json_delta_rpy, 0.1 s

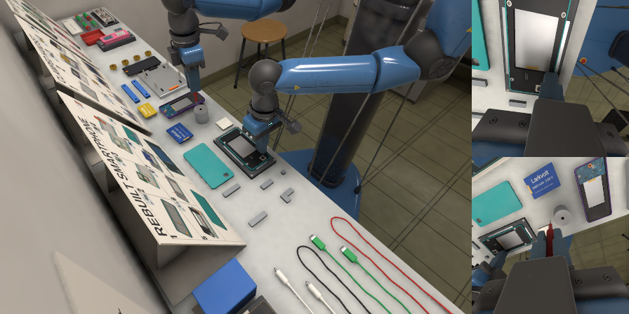R 409 -203 158, 0 0 -100, -23 -97 0, 13. L 342 1 35, 0 0 -100, -100 1 0, 0. Base. Camera 693 349 605, -38 -50 -78, -78 63 -2

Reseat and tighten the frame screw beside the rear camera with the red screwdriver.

{"right": {"grip": 0.00}, "left": {"position": {"x": 0.1, "y": -0.5, "z": 1.4}}}
